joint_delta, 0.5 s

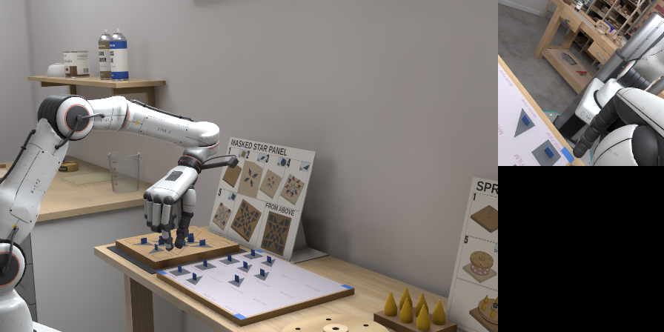R joints 8 28 80 -70 150 107, 501 -113 81, -11 -1 -99, -99 -5 11, 4, tips 21 48 177, 23 85 178, 9 62 105, -14 57 94, -30 55 85. Torso joints 411. Base. Camera -714 -1311 563, 78 61 -17, 61 -79 -3

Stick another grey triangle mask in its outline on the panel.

R665521503598472628499t500500500i500500500m500500500r500500500l500500500 B500500500
